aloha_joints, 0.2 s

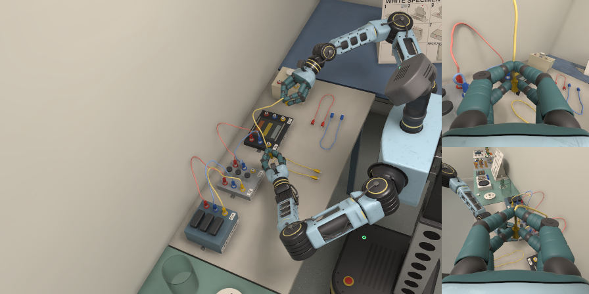R joints 115 63 -105 118 -42 28 -128, 484 -46 367, 32 88 -36, 94 -34 1, 0, tips 19 -8 131, 19 7 131, -19 11 130, -19 -10 129. L joints 71 50 -113 105 -91 -36 -99, 523 41 133, 63 -78 2, -76 -61 21, 0, tips 18 2 131, 19 -7 132, -19 -12 130, -19 9 130. Torso joints 684. Base. Camera -4 1067 1615, 38 -51 -77, -88 -45 -13
[1.243, 0.874, -1.978, 1.837, -1.582, -0.622, -1.721, 0.00, 0.018, 0.002, 0.131, 0.019, -0.007, 0.132, -0.019, -0.012, 0.130, -0.019, 0.009, 0.130, 2.016, 1.096, -1.827, 2.051, -0.730, 0.491, -2.231, 0.00, 0.019, -0.008, 0.131, 0.019, 0.007, 0.131, -0.019, 0.011, 0.130, -0.019, -0.010, 0.129, 0.684, 0.000, 0.000, 0.000]

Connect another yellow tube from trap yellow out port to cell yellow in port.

[1.181, 0.839, -1.915, 1.855, -1.267, -0.725, -1.862, 0.00, 0.018, -0.031, 0.105, 0.019, 0.038, 0.090, -0.019, 0.030, 0.096, -0.019, -0.032, 0.095, 1.762, 1.231, -1.821, 2.169, -0.697, 0.236, -2.440, 0.00, 0.019, 0.023, 0.108, 0.019, -0.037, 0.091, -0.019, -0.028, 0.097, -0.019, 0.029, 0.097, 0.683, 0.000, 0.000, 0.000]
